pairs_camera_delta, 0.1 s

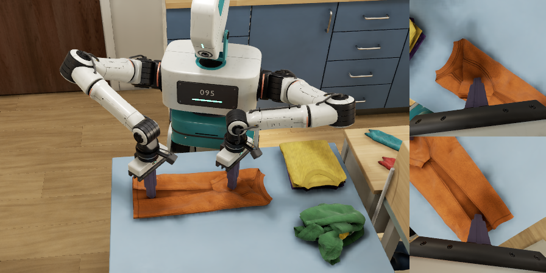R -170 180 1606, -2 75 66, -62 51 -60, 0. L 88 154 1628, -2 75 66, -62 51 -60, 0. Base. Camera 2037, 2 -75 -66

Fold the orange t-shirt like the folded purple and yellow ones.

R: position x=+0 y=+4 z=+4 rotation rx=-0.5 ry=+0.1 rz=-0.1 | L: position x=+0 y=+5 z=+4 rotation rx=-0.1 ry=-0.2 rz=-0.2
